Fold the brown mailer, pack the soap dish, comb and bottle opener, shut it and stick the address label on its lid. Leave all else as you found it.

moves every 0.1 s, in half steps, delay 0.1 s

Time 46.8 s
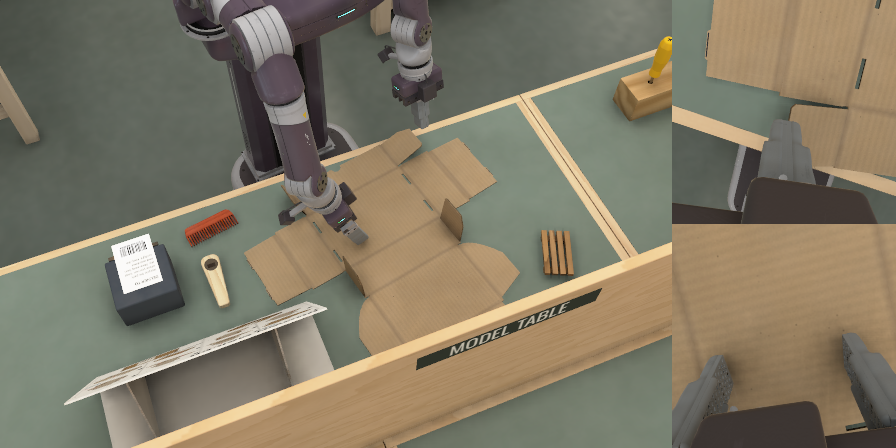C558 R488844460533593518549500413085e456728475 L527830512513597478415499447000e512711551

L497550497e500546491
L483524488e493520486
L474498480e485498489
Re503516497 L472474479e484478493
L470464478
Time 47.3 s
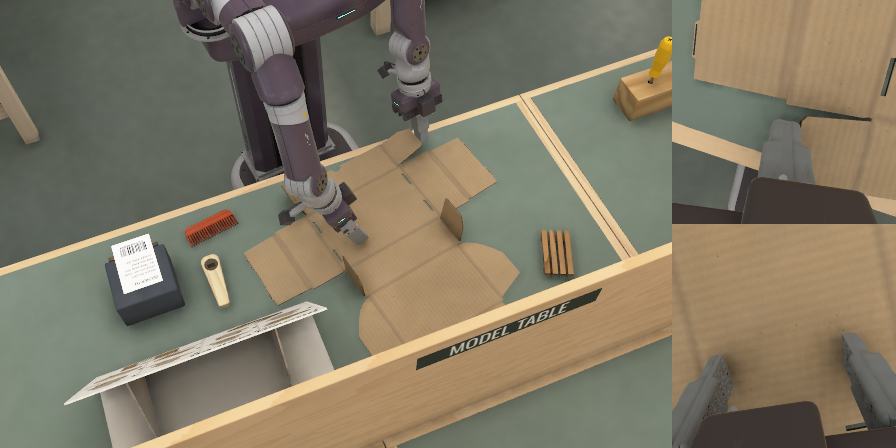C558 R488844460533593518549500413085e456728475 L526839511514597479416501446000e511720550

L465466471
L456470466
L449484458498500504500
L444496454498500505500
L443514455493500510500
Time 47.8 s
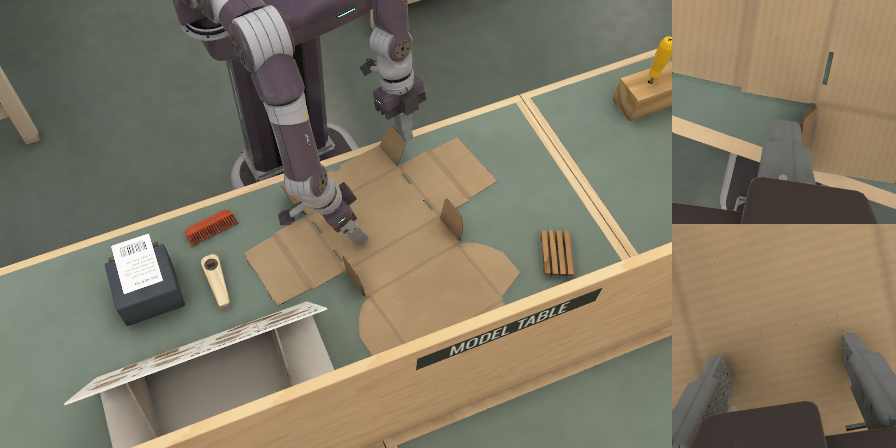C558 R488844460533593518549500413085e456728475 L516831505514597478415500447000e506712546

L446526459489500515500
L454534467488500517500
L461538474490500518500
L471540481491500516500
L480540487492500514500
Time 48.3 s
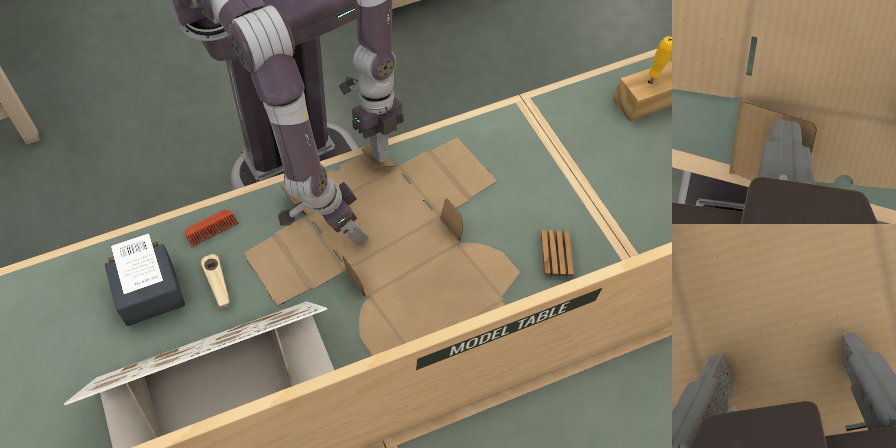C558 R488844460533593518549500413085e456728475 L502837496503596472417487447000e502719541

L490526493
L499502497
L510460502
L516424507
L519406511
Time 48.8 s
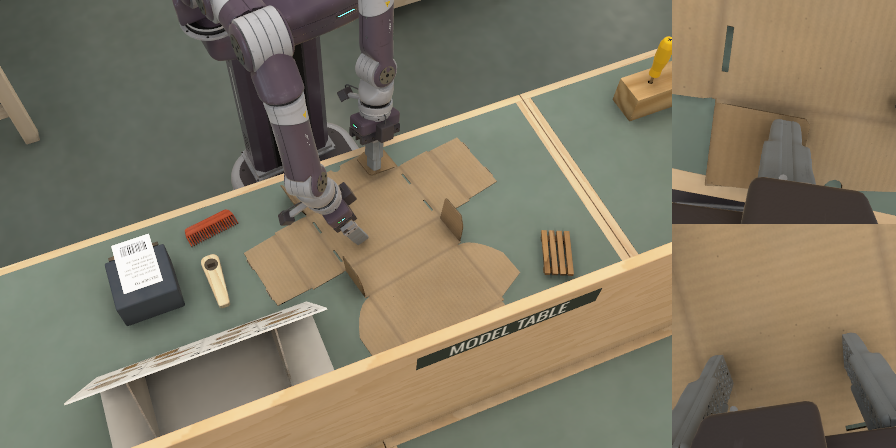C558 R488844460533593518549500413085e456728475 L500839494497595468418480447000e503722541

L519410511500500500500
L513442506
L505480502
L503498499
hold
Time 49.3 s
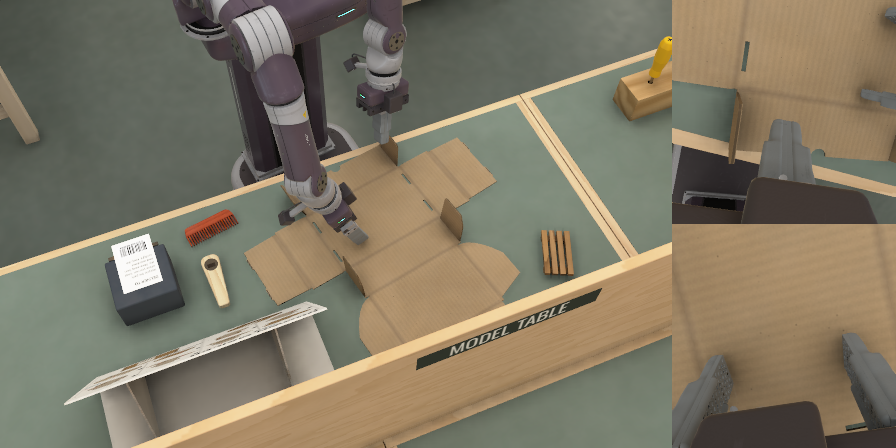C558 R488844460533593518549500413085e456728475 L504822497497594467417479448000e505704543

hold
hold
hold
R499514502
R500508504
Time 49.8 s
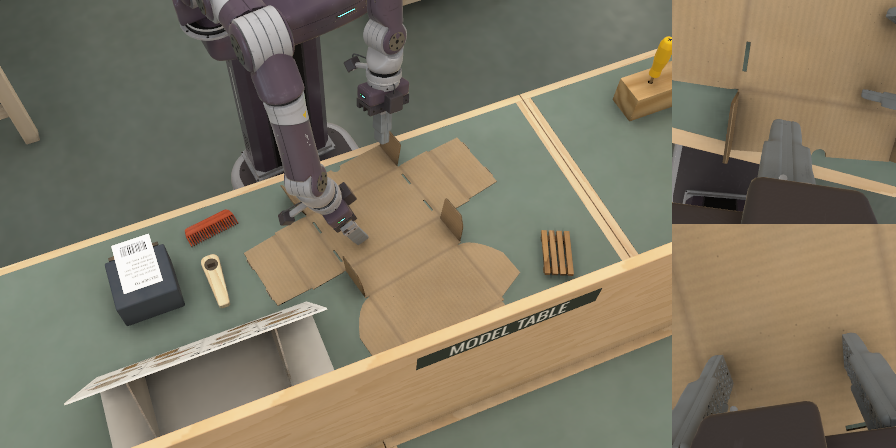C558 R488844460533593518549500413085e456728475 L504822497497595468418479447000e505704543

R510506513500504500500
R522506525500506500500
R529506533500506500500
R531506533500506500500
R531506533501508498500
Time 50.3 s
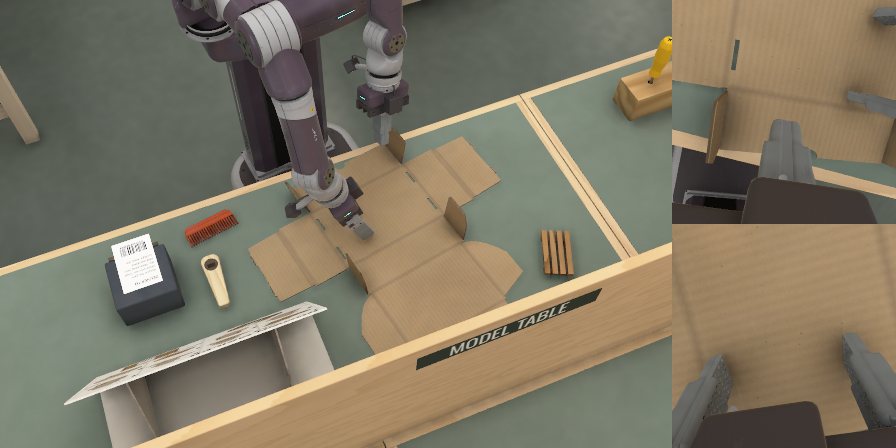C558 R493844464533593516546500411085e459727478 L504822496497595468417480447000e505704543

R528506530501508498500
R519506521
hold
hold
hold
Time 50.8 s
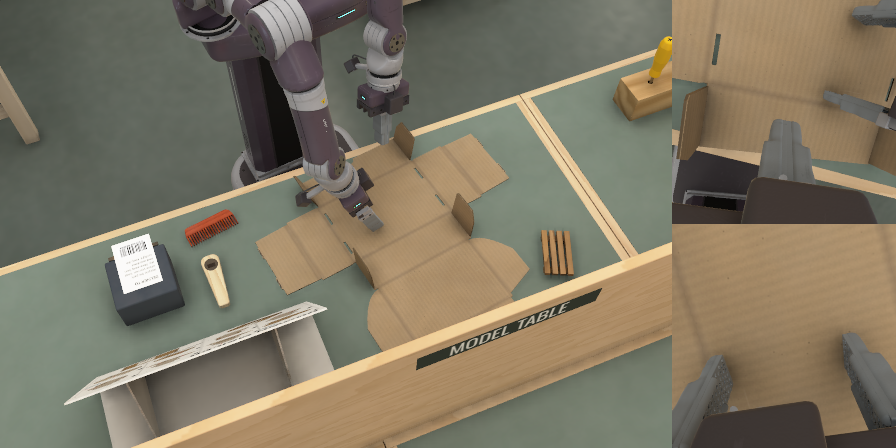C558 R497844468534593515542500409085e463726481 L504822496497595468418479447000e505704543

R502478505500500500460 L499500502500500500540
R499448502500504500460 L499500502500500500540
R481420488499518506460 L499498502500500500540
R459410478501534513460 L498498504500500500540
R448420473500550515466 L498498504500500500540
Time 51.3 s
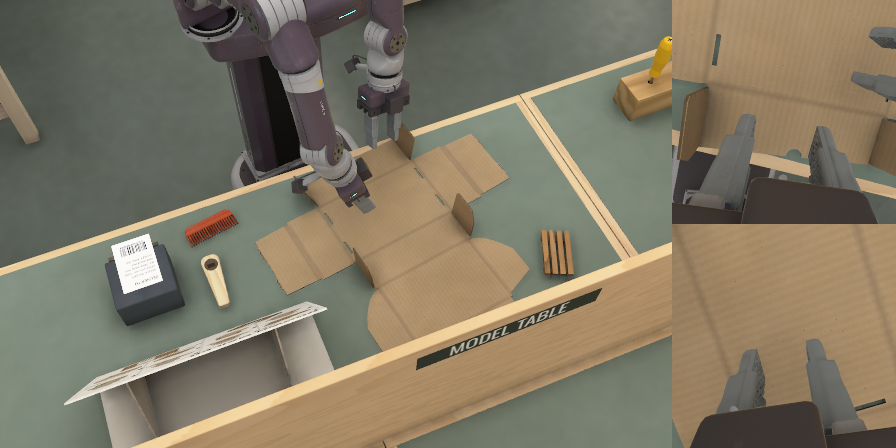C558 R495832467532594512534501406019e461718483 L504822496497595468418479447057e505704543

R442440473501562513500 L499498497498506499513
R436464472501572512500 L501500477495534496500
R431484474500580509500 L503500458492564492500
R429494473499584506500 L505500450491580490500
R427496477499584506500 L504498451490582489500e527510459
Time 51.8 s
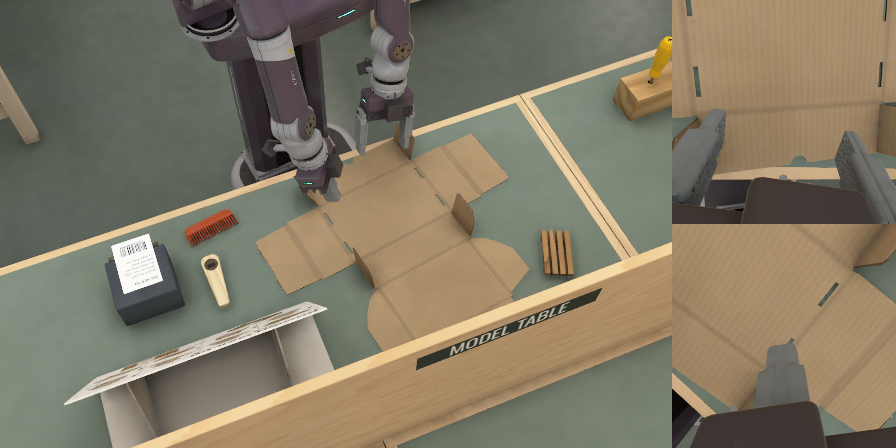C558 R479821460525597495472502404000e451703487 L504822490490594467405481476085e507704538

R427498492498576505500 L504498456491576492500
R427506512497566503500 L503498462491568492500
R428514525497556501500 L503498464491566492500
R433522534497548501500 L503498462491568492500
R445528537497538501500 L504498460491570492500
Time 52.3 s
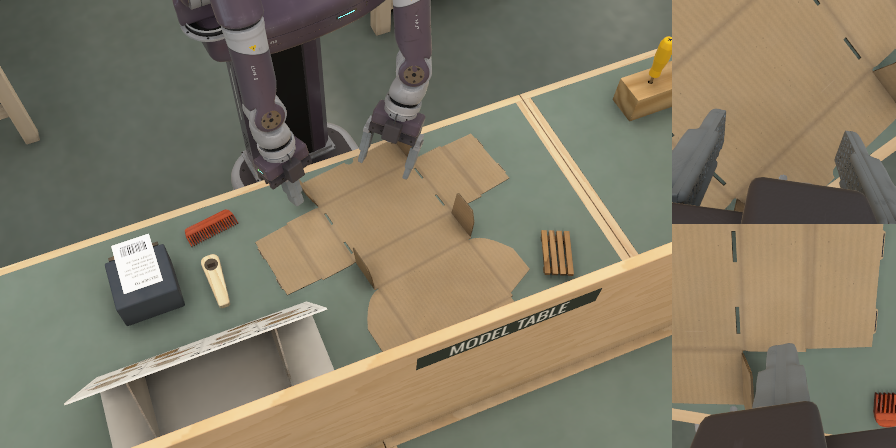C558 R460822460516597481422501438000e442701493 L505822479475592471410490543085e514706528

R471540537497522501500 L506500457491574490500
R493542532 L507508459491572490500
R499528522 L506540472494552493500
R500510511502500501500 L504570486495526498500
L501582498496508498500
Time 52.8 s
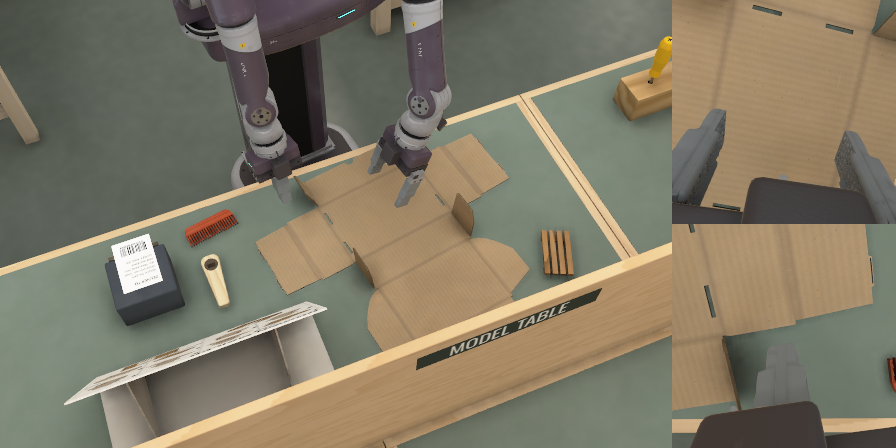C558 R455831466513596477414499449000e437711504 L506828469468593482448498585085e517715519

L499576502
R498498504 L498556504
L498538504
L501520503
L501512503
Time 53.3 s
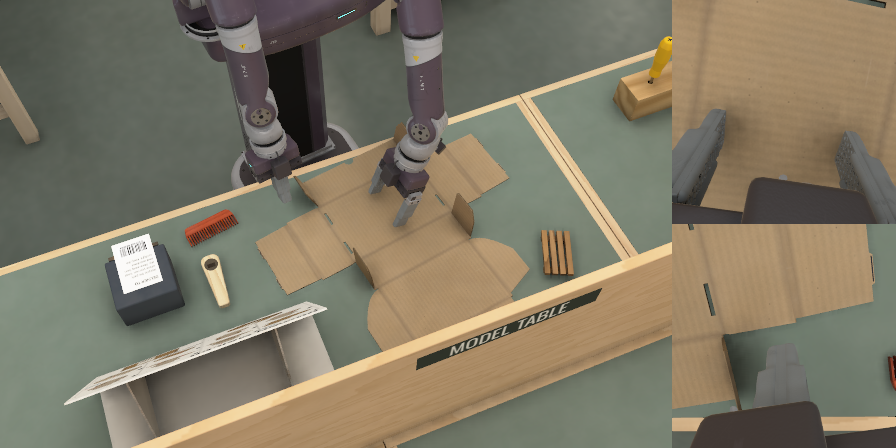C558 R455831467513597478414500449000e437711504 L506843469468593482449500586085e518729514

L499508502
L499508502500500500500
L499514502
L499520502
L499522502
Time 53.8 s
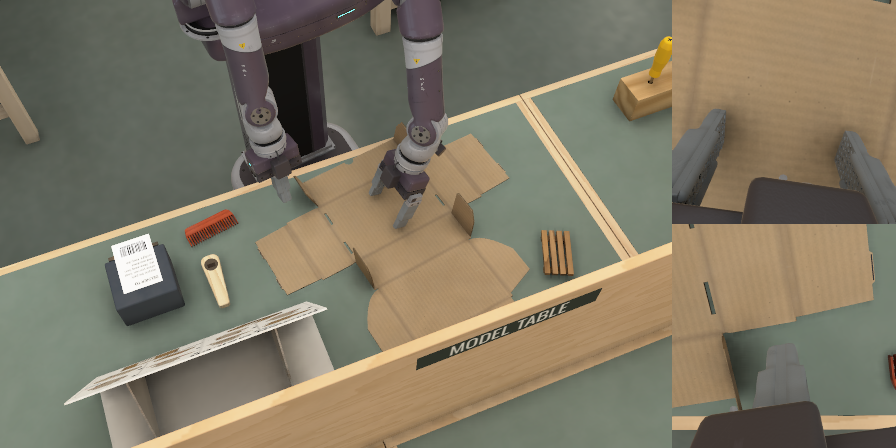C558 R455830467513597478414500449000e437711503 L506844469468593481449500586085e519731514

hold
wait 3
R503500497
R507500494
hold
hold
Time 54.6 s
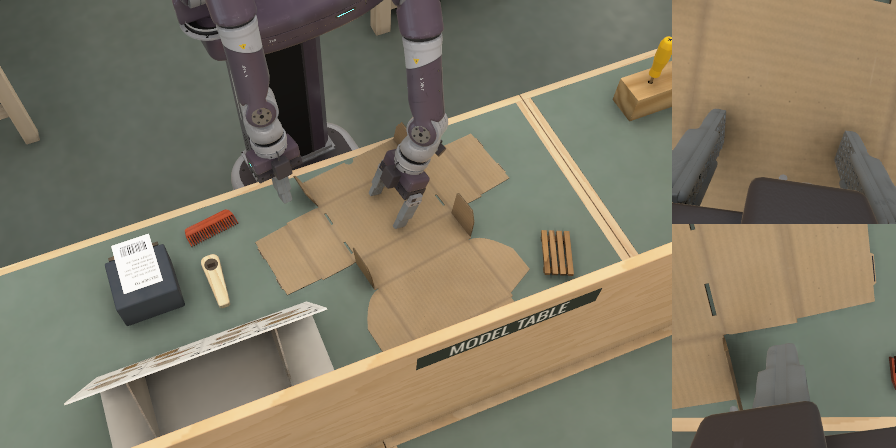C558 R456831466513597478414500449000e438711503 L506844469468593481449500586085e519731514

hold
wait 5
Re503496493
Re502498496
Re502500496
R513500506e507500503
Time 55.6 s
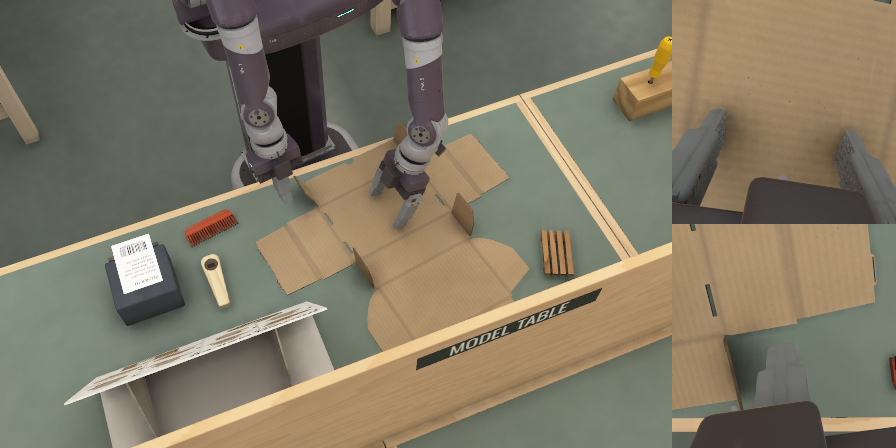C558 R456831467513597478414500449000e438711502 L506844469468593481449500586085e519731514

R531502518e519498512
R549500528
R557500534501500498500
R562506534503500493500
R562518534508500486500
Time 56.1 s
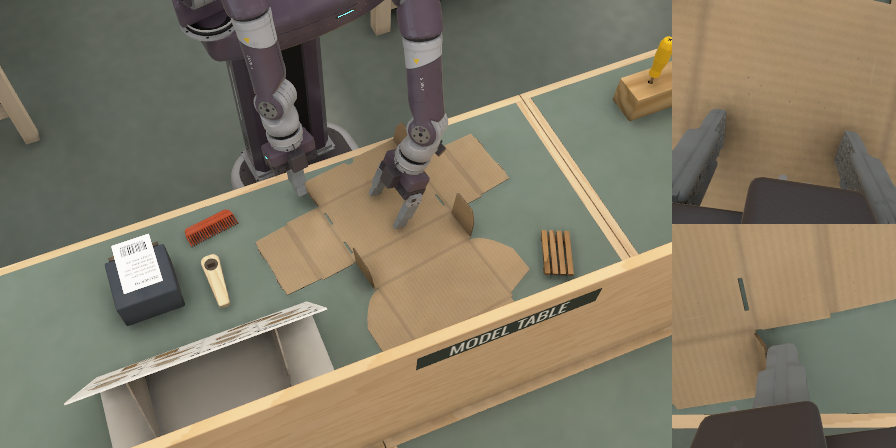C558 R464831472513597477414500449000e442711507 L506844469468593481449500586085e519731514

R556530531512500483500
R548538530512500483500
R538542523510500482500
R528544516509500484500
R515536511507500488500
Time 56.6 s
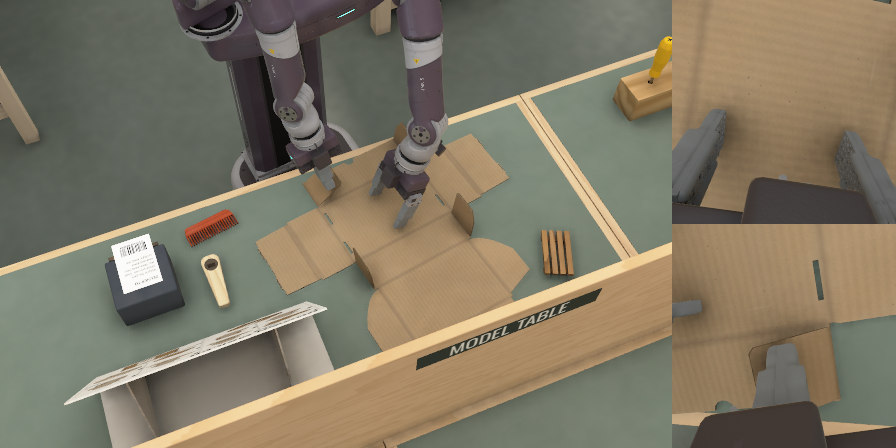C558 R478838479526595485415515450000e452717502 L506844469468593481449500586085e519731514

R507518505
R502488501
R500456500
R499432497
R499426497
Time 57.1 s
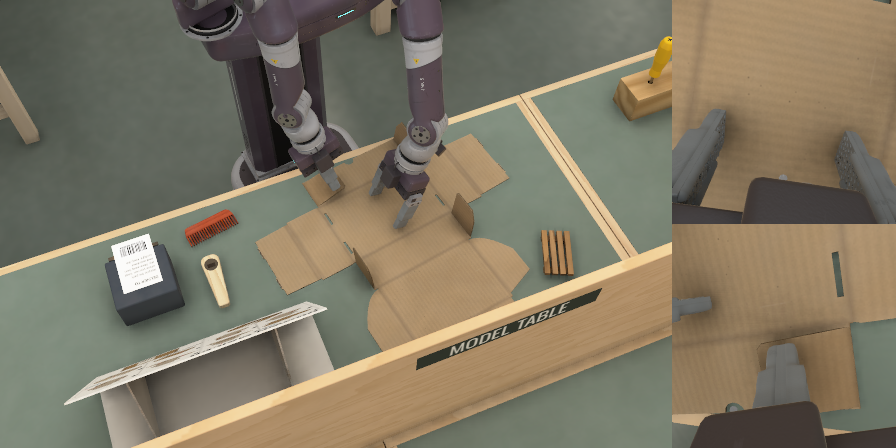C558 R480838481531594487416521450000e453717500 L506844469468593481449500586085e519731514

R488452508501500503500
R467498531501498507500e495486507
R448530549500498511500e496514514 Le501516494
R442540553498500514500
R436532542495500517500
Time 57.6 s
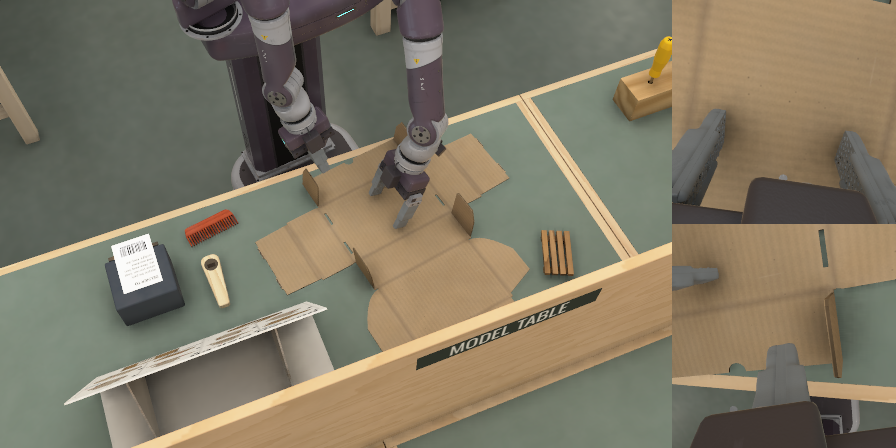C558 R473831486527595487415517450000e450708503 L506844469468593481449500586085e519731513

R428520519486500516500
R437512503485500513500
R467506496
R493500497
hold
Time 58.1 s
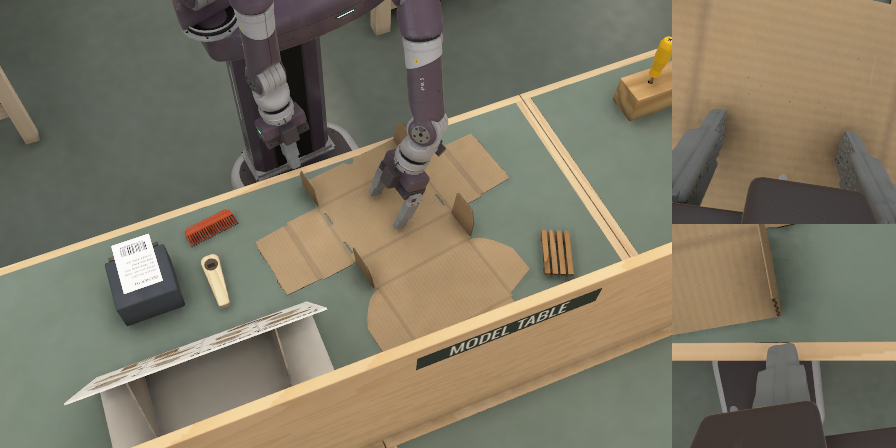C558 R458837492516597480414503449000e444713511 L506844469468593481449500586085e519731513

hold
R505500493
R508500486
R509500484
R510498482
